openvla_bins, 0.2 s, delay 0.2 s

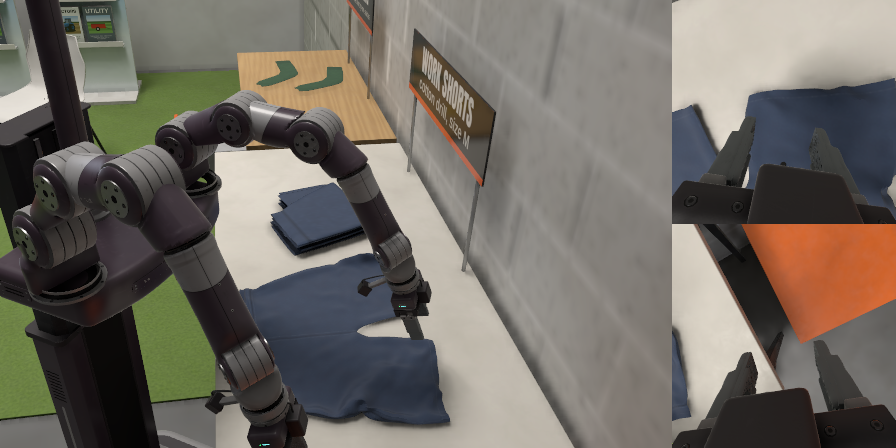R -66 371 964, 25 83 50, -12 54 -83, 61. L 184 218 1377, 32 75 57, -26 65 -71, 58. Base. Camera 1857, 2 -84 -54

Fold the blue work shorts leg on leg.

128 132 130 128 128 128 165 128 132 130 128 128 128 158 128 128 128
